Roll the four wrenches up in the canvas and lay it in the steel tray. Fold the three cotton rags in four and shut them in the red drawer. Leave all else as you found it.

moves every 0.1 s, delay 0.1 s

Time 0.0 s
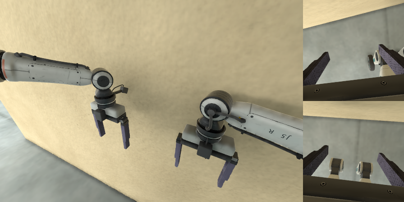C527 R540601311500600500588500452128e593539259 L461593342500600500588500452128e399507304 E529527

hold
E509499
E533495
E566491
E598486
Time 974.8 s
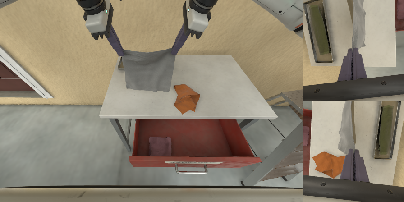C551 R524565366478593528504472596002e591526298 L469567366517594528502528404002e406517295 E500552

R500517498497499500500 L500519498497500500500
R500519493496499500500 L500519493496501500500
R500520489496499500500 L499520489495501500500e498504500
R500520487495500500500 L500519487495500500500e497504499
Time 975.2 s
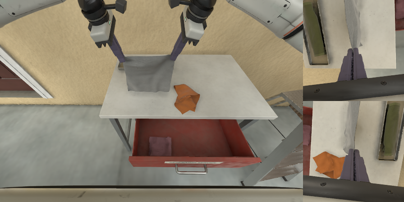C551 R524573364478595523503477597002e591530298 L469575365518596523501523403002e405520296 E500552

R500518486495500500500 L500517486496500500500
R500516486495499500500 L500516485495501500500
R500514485495499500500 L500515484495501500500
R500514483495499500500 L500514483495500500500
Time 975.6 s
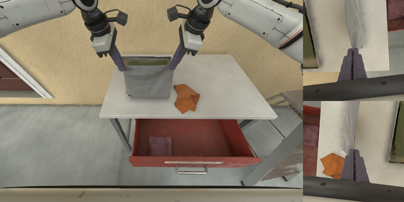C551 R524580359478596518503483598002e592532297 L469582359518597517501517401002e404522295 E500552

R500513481495499500500 L500513482495500500500
R500512480495500500500e508502496 L500513481495501500500
R500512480495500500500e509503495 L500512480495501500500
R500512480495499500500 L499512480495500500500
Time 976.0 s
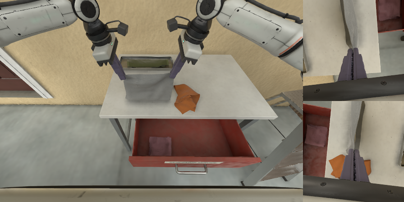C551 R524586351478597510502490599002e595535296 L469588352518598510500510401002e402525294 E500552

R500512480495499500500 L499512480495500500500
R500511481495499500500 L500512480495501500500
R500512480495499500500 L500511480495501500500
R500512480494499500500 L500511480494501500500e498501499
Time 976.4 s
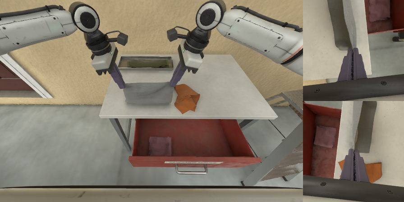C551 R524591341477597503501497600002e598538294 L469593342518598502499502400002e398527293 E500552

R500511480493500500500 L500511480493500500500
R500511480493500500500 L500510480494500500500
R500510480494499500500 L500511479494501500500
R500510480494499500500 L500511480494501500500
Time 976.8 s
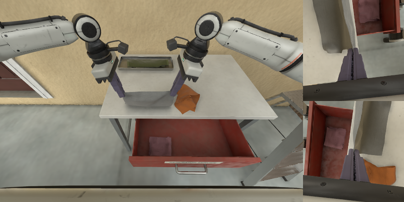C551 R524596333477597493500507600002e600541293 L469598333518598493499494400002e397529292 E500552

R500511480494499500500 L500511480493501500500
R500511480494499500500 L500511480493500500500
R500511481493499500500 L500511482494500500500
R500510484493499500500 L500510483494501500500
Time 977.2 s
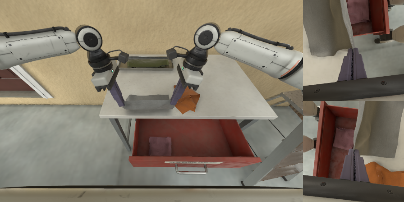C551 R524601324477596485499516599002e601545292 L469603324518597484498484401002e396532292 E500552

R500509487495499500500 L499508487495501500500
R500507491497500500500 L499506491496500500500
R500503495 L500503495
R500500498499500500500
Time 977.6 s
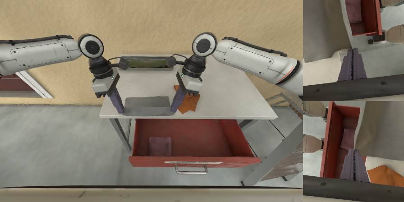C551 R524604319477595478498522598002e601547291 L469606319517596477497477403002e396534291 E500552

hold
L500500500
hold
hold
R499500498 L500500498
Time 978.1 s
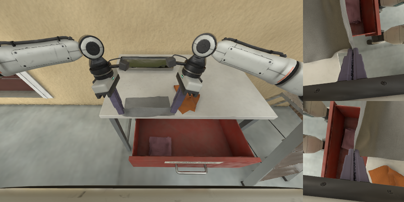C551 R524604319477595478498523597002e601547292 L469606319517596477497477403002e396534291 E500552

R499501495 L500500496
R500501492499500500500e504497498 L500500494499501500500
R501500490 L500501493
R501500489499500500500 L500501492498500501500
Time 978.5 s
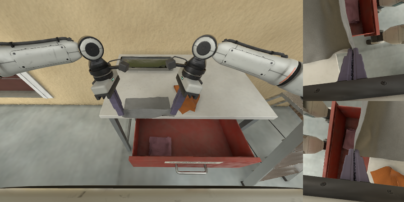C551 R524605315477595477498523597002e602546291 L469607317517596476497477403002e395534291 E500552

R500500488498500500500 L500500491
R499500488 L500500491499500500500
R500500489498500500500 L500500493499500499500e496497498
R500501491 L500500494
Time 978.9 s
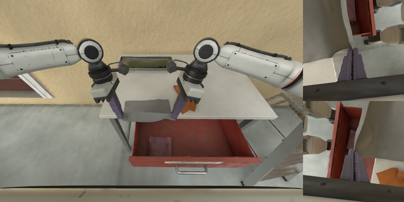C551 R524605311477594475498525597002e603546290 L469607313517595475497475403002e394534290 E500552

R500501494 L500500495499500500500
R500500497
hold
R500500500
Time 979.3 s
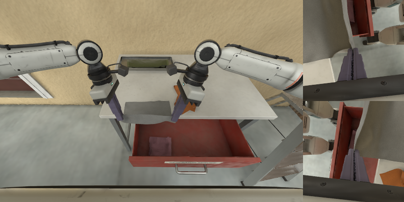C551 R524605309477594474498526597002e604547289 L469607312517595474497474403002e394534290 E500552

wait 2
R500500504 L500500503
R500500508 L500500506499500500500
R500500512499499500500 L500500510
R500500515 L500500512499501500500
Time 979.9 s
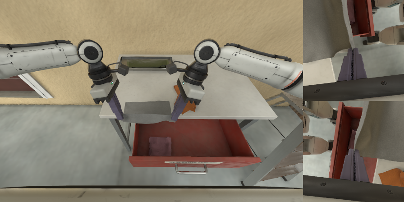C551 R524605311477594474498526597002e603547290 L469607314517595473497473404002e395534291 E500552

R499500517 L500500514498501500500
R499500518 L500500515498500500500
R500500519499500500500 L500500516
R500501519 L499501516499500501500
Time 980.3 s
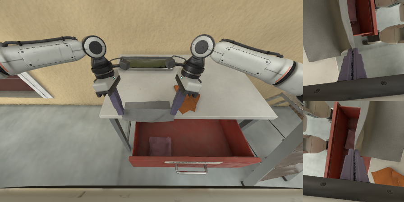C551 R523605318478594473498527596002e600547292 L469607319517594471496471404002e398535293 E500552

R500503518499500500500 L499503516498500501500
R500505518499500500500 L499505516497500501500
R500506518498500500500 L499506515497501501500
R500507518 L500507515498501501500
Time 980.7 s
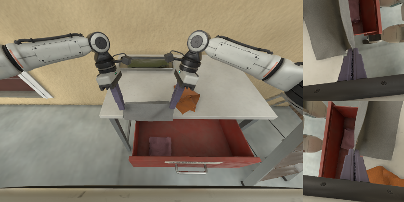C551 R524606327477593470497530595002e593547296 L468608327516593467497467406002e405537297 E500552

R499509517499500500500 L499508515498500501500
R499510515499500500500 L499509514498500501500
R500511515499500500500 L499510513498500501500
R501512515499500500500 L500511513498500501500
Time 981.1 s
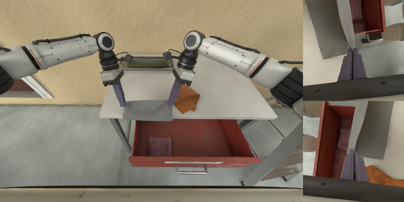C551 R523610333477592468497532595002e588548298 L468611332515592464496464407002e411539299 E500552

R500513514499500500500 L500512512497500501500
R499514514 L499513512497501501500
R500514514500500499500 L499513512498501501500
R500514513 L499513512498500501500
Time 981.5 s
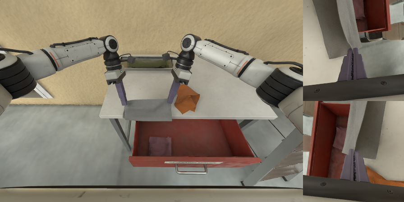C551 R523616340477591467497534594002e578550300 L468617338513590459496459409002e423543303 E500552

R499514512500500499500 L500514511498500501500
R499515512 L500514511
R500515511500500498500 L500513510499501502500
R500514509 L499513508
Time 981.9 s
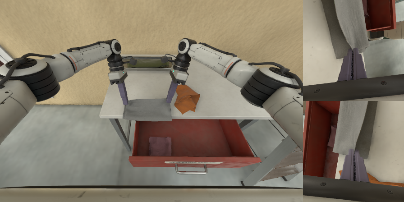C551 R523621345478591466497534594002e571551301 L468623343512589457496457410002e432547304 E500552

R500511506501500498500 L500511505500500502500
R501509504 L499508503
R500505502 L500504502
hold
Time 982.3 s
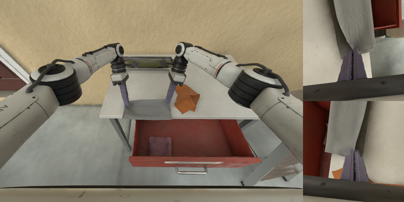C551 R523627348481592467498534594002e564552302 L468627345510589456497456410002e445550303 E500552

hold
L499500500
hold
R500500500499499500500
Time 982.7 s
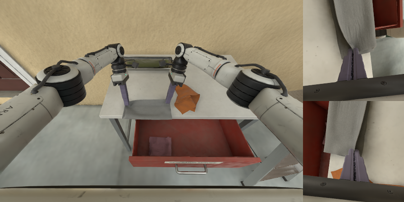C551 R523627348481592467498533594002e564552302 L467628345510589456497456410002e446550303 E500552

hold
R500500500501500499500 L499501501501501501500
R501501500502500498500 L498501500502501501500
R501502499503500497500 L498501500504500501500
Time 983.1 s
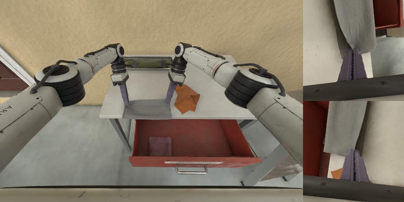C551 R523627348482593467498533594002e564552302 L467628345509590457497457410002e442550303 E500552

R500503499503500496510 L498502500505499501510
R500502500504500497506e510497500 L499502500506499501506e472491500
R500501500504500498512 L499501500506500501512
R501501500504500498500 L499501499506500500500
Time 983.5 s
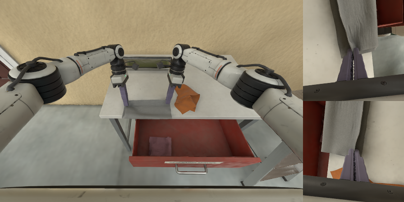C551 R523628348486595472499528596002e569552302 L466629345507593464498464407012e430546303 E500552

R500502500504500498515 L500501500506500500506
R500501501504500498500 L500501501506500501500
R500501501505500498500 L501501502506500501500
R500501503505500498500 L500501504507500501500
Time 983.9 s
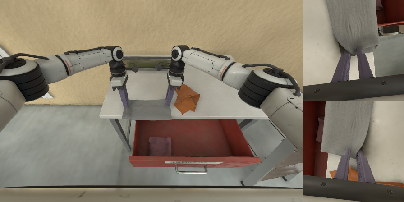C551 R523629348489597478500522598017e573552301 L466629346506596473498473404017e422544302 E500552

R500501505505500498500 L500501505507500500500
R500500506505500499500 L500501507506500500500
R500500507504500499500 L499500508506500501500
R500500512504500498500 L499500513506500501500
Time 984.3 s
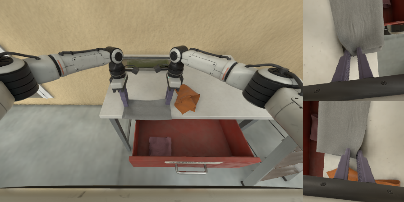C551 R524629350492599486500514599017e574551301 L466630348505598483499483401017e419543302 E500552

R499500516505500498500 L499500517506500501500
R500500517505500499500 L500500520506500501500
R501499516505500499503 L500499519506499501503
R500496511504500500500 L500496512505498501500
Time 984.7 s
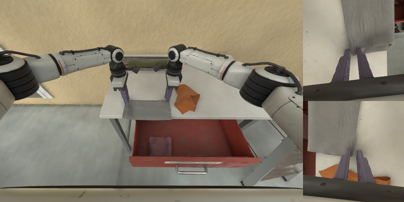C551 R524629357494600493501508600017e571550302 L466629356504600492499492400017e421543302 E500552

R500492504504500500504 L500492505504496502504e496489499
R502486501504500500500e512492501 L499486501503495502500
R503483500503500500504e511489501 L499482500503496502500
R502483500e508490500 L499484499502497502500
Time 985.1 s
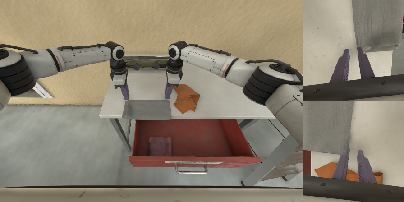C551 R524624359494600498500502600022e575547302 L466625358502600498505498400021e419538302 E500552

R502488499501501500500e507493500 L499488499501497501500
R501493500 L500493500
hold
hold
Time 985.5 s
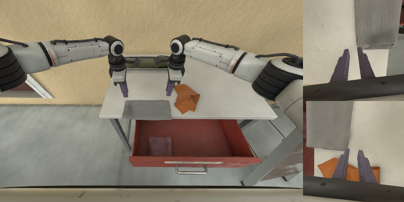C551 R525620359494600500501500600022e577545302 L466620358500600500508500400021e418535302 E500552

hold
R503497497 L501499498500497500503
R507494494501500500503 L501497497500493500504
R512490492503500500500 L500495496500490500500
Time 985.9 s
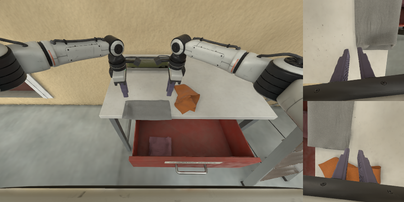C551 R526619357495600501501499600022e579544301 L466620357500600500513500401021e418535302 E500552

R515488491503500501506 L500494495500487500507
R518487489503500501500 L501494494500485500500
R519487488503500501500 L501495494500484500500
R519487488503500501500 L501495494500483500500
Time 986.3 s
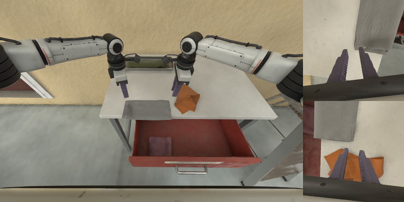C551 R533613353493600506502494600028e592542297 L466617355500600500534500406028e415534301 E500552

R519488488502500501504 L501496494500483500505
R520489488502500501500 L501497493499484500500
R521490488503500500503 L501497493499484500500
R521492488503500500500 L502498493500483500500e498493499
